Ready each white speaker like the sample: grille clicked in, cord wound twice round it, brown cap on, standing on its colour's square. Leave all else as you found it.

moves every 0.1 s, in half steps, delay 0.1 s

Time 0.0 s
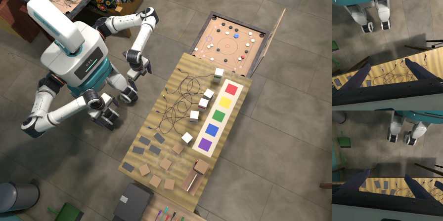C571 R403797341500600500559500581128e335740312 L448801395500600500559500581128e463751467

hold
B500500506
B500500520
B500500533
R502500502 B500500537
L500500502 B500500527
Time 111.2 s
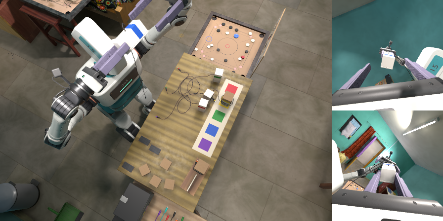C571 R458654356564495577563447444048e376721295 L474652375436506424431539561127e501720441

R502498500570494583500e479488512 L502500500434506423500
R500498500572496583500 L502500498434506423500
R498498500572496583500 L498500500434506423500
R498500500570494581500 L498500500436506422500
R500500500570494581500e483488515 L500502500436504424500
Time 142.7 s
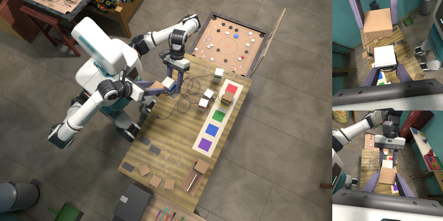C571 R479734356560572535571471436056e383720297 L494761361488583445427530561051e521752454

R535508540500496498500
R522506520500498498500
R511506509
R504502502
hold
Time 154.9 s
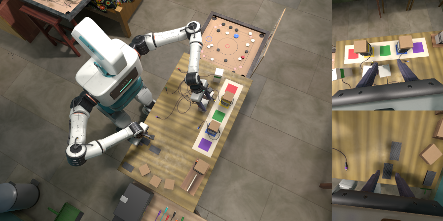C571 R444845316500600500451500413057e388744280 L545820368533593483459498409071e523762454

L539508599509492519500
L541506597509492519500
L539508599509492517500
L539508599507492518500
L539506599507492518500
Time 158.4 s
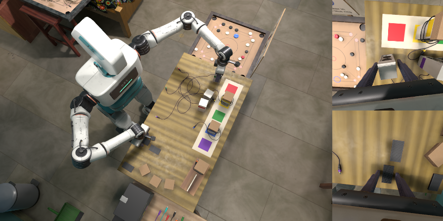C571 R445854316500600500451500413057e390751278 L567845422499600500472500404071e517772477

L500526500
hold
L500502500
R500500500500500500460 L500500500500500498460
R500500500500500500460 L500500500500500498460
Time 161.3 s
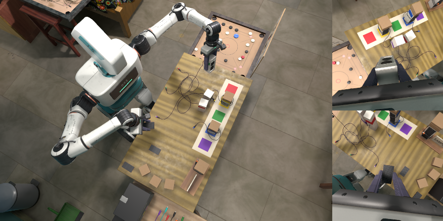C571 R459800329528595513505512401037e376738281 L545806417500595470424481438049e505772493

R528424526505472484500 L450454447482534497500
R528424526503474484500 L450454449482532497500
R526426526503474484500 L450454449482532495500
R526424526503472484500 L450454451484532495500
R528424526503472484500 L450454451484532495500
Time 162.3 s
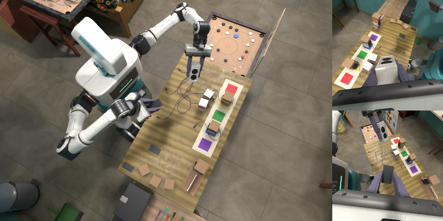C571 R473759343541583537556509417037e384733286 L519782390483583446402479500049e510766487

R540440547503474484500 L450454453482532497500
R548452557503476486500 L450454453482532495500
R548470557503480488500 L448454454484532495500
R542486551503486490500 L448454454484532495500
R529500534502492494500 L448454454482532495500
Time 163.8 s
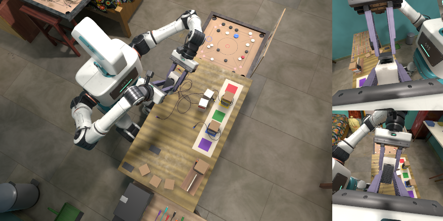C571 R488745361542575550577500436037e403731295 L490756363451566442423500564049e519755463

hold
hold
hold
R504500506506500496500
R509500511511500491500
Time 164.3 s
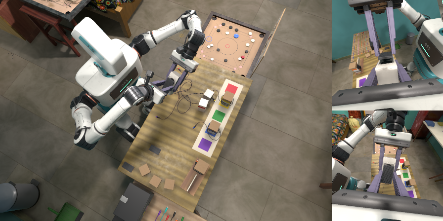C571 R488745361542575550577500436037e403730295 L490756363452566442423500564049e519755463

R509504509510500493500
R505506508
R500506502
R498508498498500500500
R498506496492500505500
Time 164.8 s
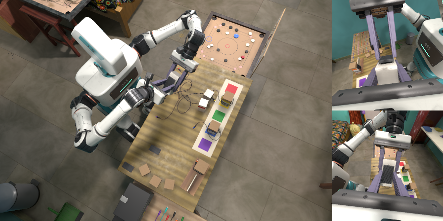C571 R490746363545571554577500436037e402733293 L490756363452566442423500564049e519755463

R502504500489500509500
R504506506491500509500
R505506508
R505510508500500500500
R509516511
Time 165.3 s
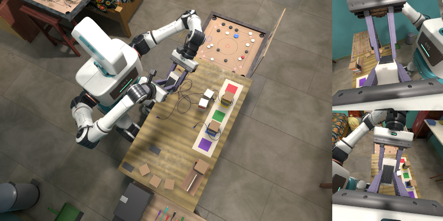C571 R490747363542576550577500436037e405731296 L490757363452566442423500564049e519755463

R511520515e506500504
R513524519e508500505
R511524519e510502505
R511524517
hold
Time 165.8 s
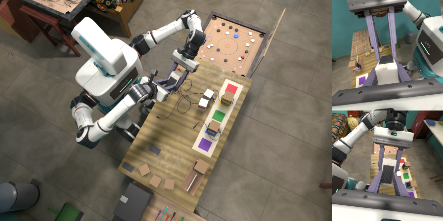C571 R492749365542576550576500435037e405731297 L491758364452567443423499564049e519755464

hold
hold
R507516514
R503510508
R496500502
R492492495
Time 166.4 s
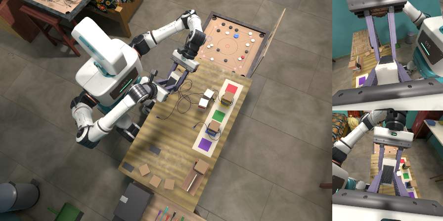C571 R491748364542576550576500436037e405730297 L491758364452567443423499564049e519755464

R491490493
R493492492
R496494496
hold
hold
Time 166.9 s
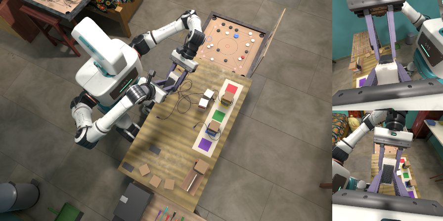C571 R490746363542576550577500436037e404730296 L490756363452566442423500564049e519755463

hold
R498498498
R498496498
R496494496
R496492496
R498492496
R498496496
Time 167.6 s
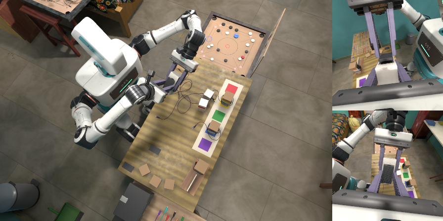C571 R489745362542576550577500436037e403730296 L490756363452566442423500564049e519755463

hold
hold
hold
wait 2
R504500506506500494500
R509500509511500489500
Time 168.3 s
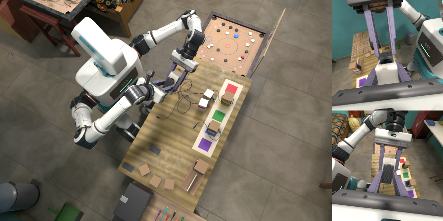C571 R489744362542575550577500436037e403730296 L490756363452566442423500564049e519755463

R507504508510500493500
R504508506
R500508502
R498508498
R498506498494500504500
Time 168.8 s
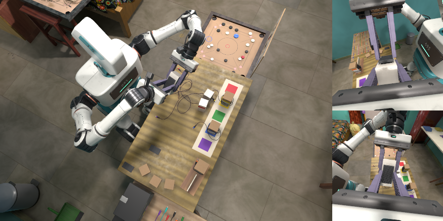C571 R490746363545571554577500436037e402733293 L490756363452566442423500564049e519755463

R500504500489500511500
R502502504491500509500
R504502506
hold
R502502504
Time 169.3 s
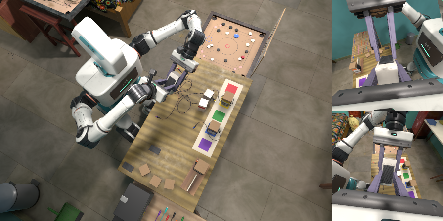C571 R490747363541576550577500436037e405730297 L490756363452566442423500564049e519755463

R502502504
hold
hold
R502504504
R502508506
R504510506
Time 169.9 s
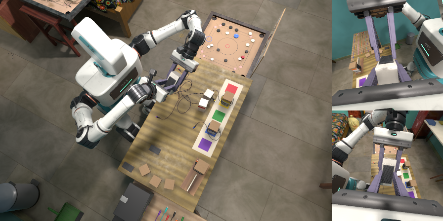C571 R491747364542576550577500436037e405730297 L490757363452566442423500564049e519755464

R504512506
hold
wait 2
R505512508
R507516512
R509520513
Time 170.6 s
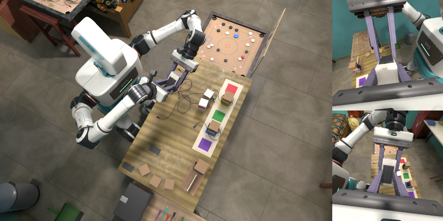C571 R491748364542576550577500436037e405731296 L490757363452566443423499564049e519755464

R509520513
hold
R507518512
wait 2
R509520513
R511524517
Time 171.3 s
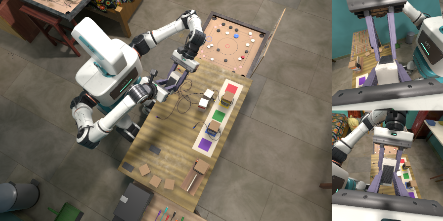C571 R492749364542576550576500436037e405731296 L491758364452567443423499564049e519755464

R511528519
R511528519
R511526519
R511526517
hold
hold
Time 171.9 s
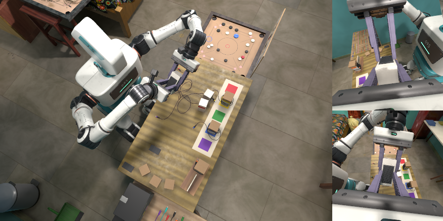C571 R492749365542575551577500436037e406732296 L492759364452567443423499564049e519756465

R507518514
R503512508
R496500500
R491490493
R489488491
R491488491
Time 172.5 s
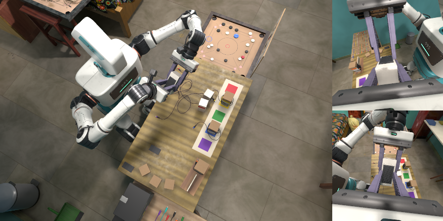C571 R490747363542576550577500436037e405731296 L490756363452566443423500564049e519755463

hold
hold
hold
R500500498
R502504502500500500540
R502504502500500500540
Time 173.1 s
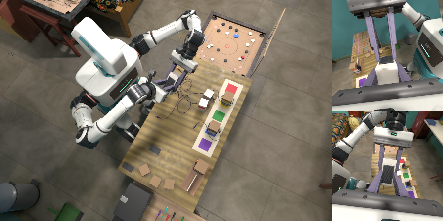C571 R490747363542576550577500436037e405731296 L490756362452566442423500564049e519755463

R500502500500500500540
R498500498500500500540
R500500500500498500525
hold
R500500502500500500500
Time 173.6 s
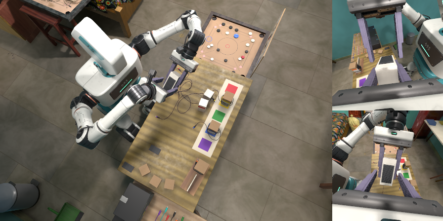C571 R490747363541576550577500436077e405731296 L490756363452566442423500564049e519755463

hold
hold
hold
R498500498
R491494491502500496500e483498491
R482488479502498494500
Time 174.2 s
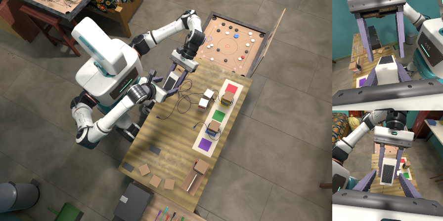C571 R490747363542576550577500436084e405731296 L490756363452566442423500564049e519755463

R467478458503496490500
R452468443507496483500 L500498500
R443458434509496479500 L500494500498500504500
R439452434508494477500 L500488502497498508500
R442444448508492475500 L503480508491496517500
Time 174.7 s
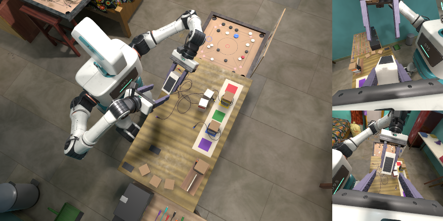C571 R478739349551566555578492438084e391736286 L490756363450564442423499564049e519755463

R447434464510492471500e436526475 L503472510488496525500
R450426476512492469500 L503466512486496531500
R449422482512492467500 L503462512486494533500
R449420482513492465500 L503462512484494533500
R449418484513490465500 L505462514484494533500
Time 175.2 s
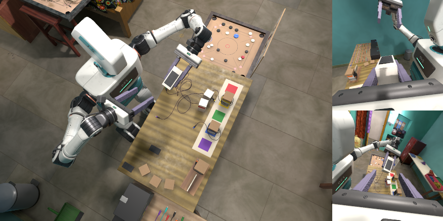C571 R462717340564539566577472442084e371746278 L491746366438539432422484561049e518763472

R451418484512490467500 L507462514484494533500
R457414485512492469500 L507462514484494533500
R467408490510492473500e496494502 L505460514484496531500
R479398493508494477500 L505458514486496531500
R490390499509496479500 L507454512490496525500
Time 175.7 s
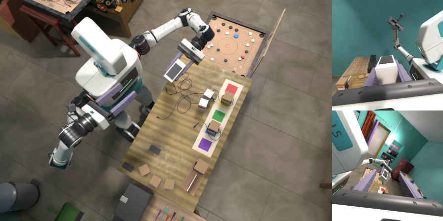C571 R452695336566516573572458444084e368748277 L492736369435512425426471560049e515768479

R498388502507496483500 L507448508491496517500
R500392502505496486500 L502440502495498510500
R500400502505496486500 L500434500
R500424500505498488500 L500432500e510468473
R500450500503500490500 L498432500e506468477
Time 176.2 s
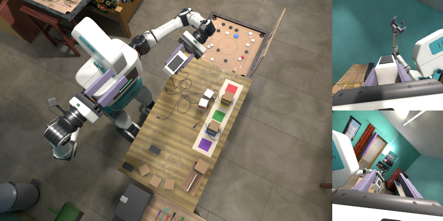C571 R451666337564503577568451445084e378735284 L493721371435500424428466561049e515767479

R500474498495500486500 L498430500e508468471
R500492500482500477500 L500430500e506466471
R500500498465500456500 L500432498
R500502500447500438500 L500432498
R500502500436500426500e510506499 L500430500
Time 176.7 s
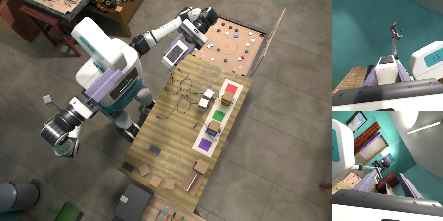C571 R451661336564500577551425458084e382732286 L493702371435500424428466561049e517757471

R500500500432500419500 L500432500
R500500500432500419500 L498438500
R500500500436500424500 L498444500
R500500500449500440500 L500460500
R500500500465500458500 L500474500
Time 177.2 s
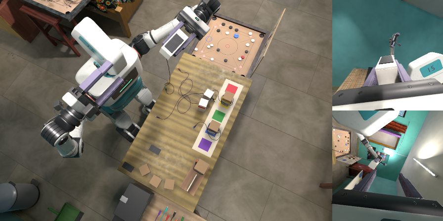C571 R451661336564500577483403514084e386734286 L493685371435500424428466561049e517747461

R500500500480500479500 L500488500
L500496500
R500500502500500498500
hold
hold
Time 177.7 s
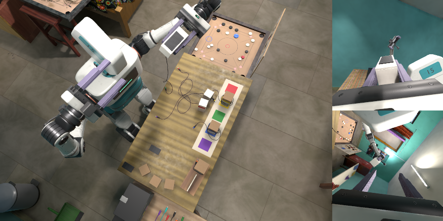C571 R451662337564500577469409526084e388734286 L493683371436500424428466561049e517745460

hold
hold
hold
hold
hold
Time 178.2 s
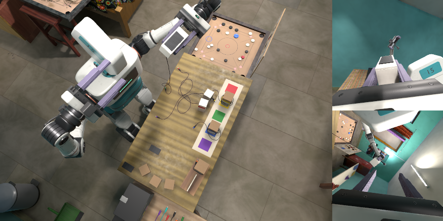C571 R451662336564500577469408526084e388734286 L493683371436500424428466561049e517745460

L490490499500500502500
L478480496502500506500
R500498504496500498500 L457464491503500512500
R501496512492500495500 L441448488503500518500
R506494524487498489500 L429436487505502520500
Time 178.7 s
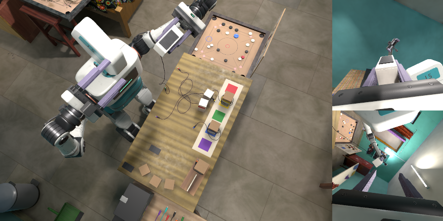C571 R452661337564501577467410528084e388733287 L485676369436496424431458560049e515741459

R510494531481498485500 L425432485506502522500
R513492537475498482500 L429436485506500522500e477460494
R513490543472498480500 L437444487503500520500e478464496
R513490545472498478500 L453458493501500514500
R515492541472500478500 L474474496501500508500
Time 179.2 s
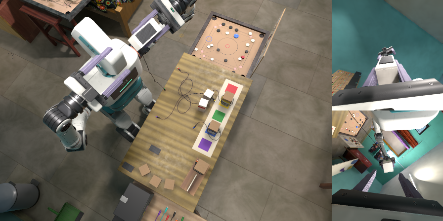C571 R454659347563507577453424544084e392728292 L467661365436489424440445558049e511733456

R515492537475500482500 L490488497
R513492535479498483500 L498496498500500502500
R510494525485498487500 L500500500
R505496514491500493500
R502498504
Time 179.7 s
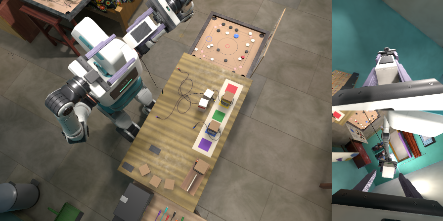C571 R458657356564512576442442557084e395722299 L465658365437487424442443558049e509731456

hold
R500500500500500500500
hold
hold
hold
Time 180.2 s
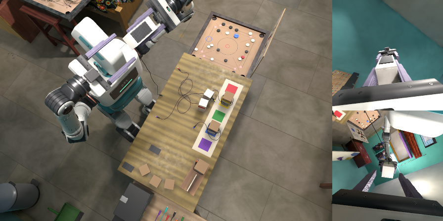C571 R458657356564512576442443558084e395721300 L465659365437488424442443558049e509731456

hold
hold
R505502508
R511502515
R522504526
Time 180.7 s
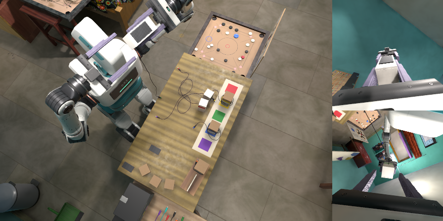C571 R459657357564512576442443558084e396722300 L465658365437488424442443558049e509731456

R528504532
R524504528
R515504519
R507502508
hold
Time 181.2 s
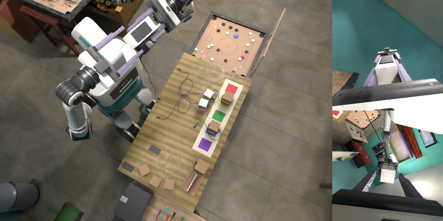C571 R464659364564512576442443558084e399721302 L465658365437488424442443558049e509731456

hold
R498500500500500500460
R498500500500500500460
R500500500500500500460
R500500500500500500460
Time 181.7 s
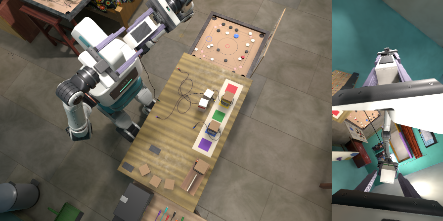C571 R464658364564512576442443558067e399721302 L465658365437488424442443558049e509731456

R500500500500500500460
R500500500500500500490
R500500500500500500490
R500500500500500500490
hold
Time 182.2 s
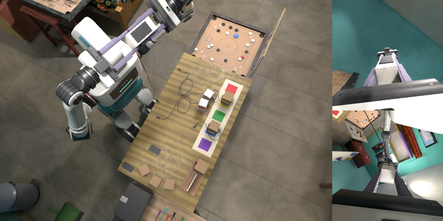C571 R464658364564512576442443558048e399721302 L465659365437488424442443558049e509731456

hold
hold
hold
hold
hold
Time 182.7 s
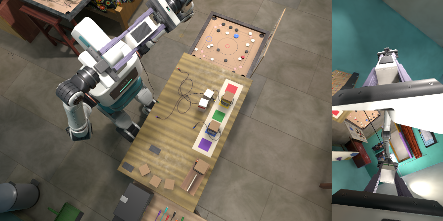C571 R464658364564512576442443558048e399721302 L465659365437488424442443558049e509731456

hold
L500500500500502500535
hold
hold
hold
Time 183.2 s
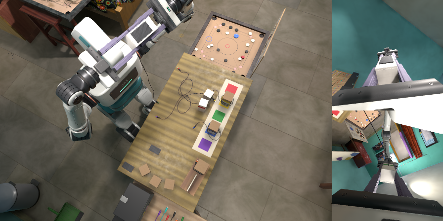C571 R464658364564512576442443558048e399721302 L465659365436488424442443558049e509731455

hold
hold
hold
hold
R500498500504500502500 L505502508500500500540
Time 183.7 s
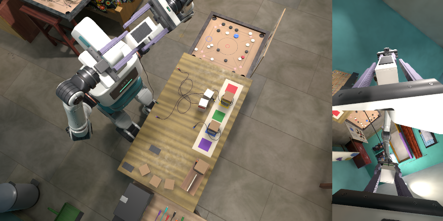C571 R464659364564513576442443558048e399721302 L465658365436488424442443558084e509731455

R500498500511502511500 L520504525500500500540
R500498500524504526500 L537506545500500500522
R500498500542508549500 L550508558
R500498500557512566500e482494497 L553510560
R500498500566512575500 L546510555
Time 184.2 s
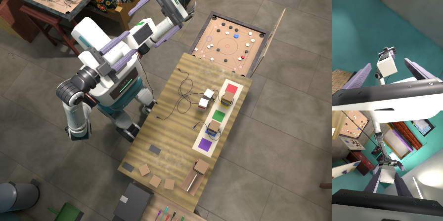C571 R464658364564513576472412539048e397720302 L476660377436487424442443558127e511736461

R498500500570512579500 L531506540498500496500
R500498500570514581500 L515502519491498489500
R498498500570514583500 L504502504480496475500
R498498500570514583500 L500500500465492456500
R500500498572514581500 L500500498452490441500e503502492
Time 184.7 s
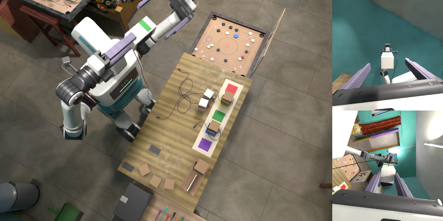C571 R464658364564513576540410482048e394719302 L480661382436488424434459563127e512738463

R500498500572514581500 L498500500443490432500
R500498500570514581500e478492500 L498500498436488426500
R500498500570514583500 L500500500434488423500
R500498500572514583500 L500500500436488422500
R500498498572514581500 L500500500436488424500
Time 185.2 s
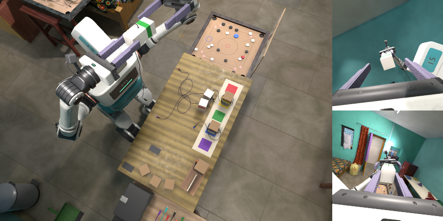C571 R464658364564513576577502436048e389717302 L480661382436488424431553549127e514740458

R500500498570514581500 L500498500434488425500e507506485
R500498500570514583500 L500500500434488423500
R500498502570514583500 L498500502436488422500
R498498500570514581500 L500500500436488424500
R500500498572514581500 L500500498434488425500
